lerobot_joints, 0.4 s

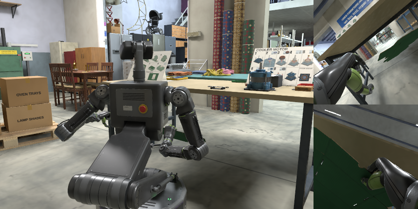R joints 4 20 -58 92 -116 -69 120, 436 -69 475, 99 0 -11, 11 0 99, 0, tips 16 39 123, 21 52 126, 5 50 124, -12 47 122, -28 48 109. L joints -32 41 31 112 112 -35 -65, 403 379 511, 61 -29 -73, -66 32 -68, 46, tips 13 -5 121, 15 -88 122, 6 -44 74, -10 -41 66, -21 -39 60. Torso joints 19. Base. Camera -1206 -460 968, 94 28 -18, 28 -96 -1
{"right_j1.pos": 3.7, "right_j2.pos": 20.5, "right_j3.pos": -57.9, "right_j4.pos": 92.4, "right_j5.pos": -116.0, "right_j6.pos": -69.3, "right_j7.pos": 120.0, "right_grip.pos": 0, "right_thumb_x.pos": 16.0, "right_thumb_y.pos": 39.1, "right_thumb_z.pos": 123.4, "right_index_x.pos": 20.7, "right_index_y.pos": 51.6, "right_index_z.pos": 125.8, "right_middle_x.pos": 5.1, "right_middle_y.pos": 50.2, "right_middle_z.pos": 124.1, "right_ring_x.pos": -12.1, "right_ring_y.pos": 47.5, "right_ring_z.pos": 121.6, "right_little_x.pos": -27.8, "right_little_y.pos": 47.9, "right_little_z.pos": 109.3, "left_j1.pos": -31.6, "left_j2.pos": 40.9, "left_j3.pos": 30.8, "left_j4.pos": 112.4, "left_j5.pos": 112.3, "left_j6.pos": -35.2, "left_j7.pos": -65.1, "left_grip.pos": 48, "left_thumb_x.pos": 13.4, "left_thumb_y.pos": -5.2, "left_thumb_z.pos": 121.4, "left_index_x.pos": 15.2, "left_index_y.pos": -88.3, "left_index_z.pos": 122.4, "left_middle_x.pos": 6.1, "left_middle_y.pos": -43.6, "left_middle_z.pos": 74.1, "left_ring_x.pos": -9.6, "left_ring_y.pos": -40.5, "left_ring_z.pos": 66.4, "left_little_x.pos": -21.4, "left_little_y.pos": -38.8, "left_little_z.pos": 59.6, "t1.pos": 18.8, "forward.pos": 0.0, "left.pos": 0.0, "turn_left.pos": 0.0}

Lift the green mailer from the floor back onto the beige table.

{"right_j1.pos": 3.9, "right_j2.pos": 20.3, "right_j3.pos": -57.9, "right_j4.pos": 92.0, "right_j5.pos": -116.2, "right_j6.pos": -69.5, "right_j7.pos": 120.3, "right_grip.pos": 0, "right_thumb_x.pos": 17.1, "right_thumb_y.pos": 68.4, "right_thumb_z.pos": 109.3, "right_index_x.pos": 18.8, "right_index_y.pos": 27.0, "right_index_z.pos": 113.0, "right_middle_x.pos": 4.5, "right_middle_y.pos": 45.6, "right_middle_z.pos": 121.5, "right_ring_x.pos": -11.0, "right_ring_y.pos": 42.4, "right_ring_z.pos": 118.7, "right_little_x.pos": -26.3, "right_little_y.pos": 47.4, "right_little_z.pos": 108.7, "left_j1.pos": -31.4, "left_j2.pos": 41.1, "left_j3.pos": 30.5, "left_j4.pos": 112.2, "left_j5.pos": 112.2, "left_j6.pos": -35.1, "left_j7.pos": -64.9, "left_grip.pos": 48, "left_thumb_x.pos": 14.3, "left_thumb_y.pos": -5.5, "left_thumb_z.pos": 121.5, "left_index_x.pos": 15.0, "left_index_y.pos": -88.8, "left_index_z.pos": 122.6, "left_middle_x.pos": 6.1, "left_middle_y.pos": -43.6, "left_middle_z.pos": 74.2, "left_ring_x.pos": -9.7, "left_ring_y.pos": -40.7, "left_ring_z.pos": 66.5, "left_little_x.pos": -20.9, "left_little_y.pos": -39.1, "left_little_z.pos": 59.7, "t1.pos": 18.9, "forward.pos": -72.1, "left.pos": -10.6, "turn_left.pos": 1.5}
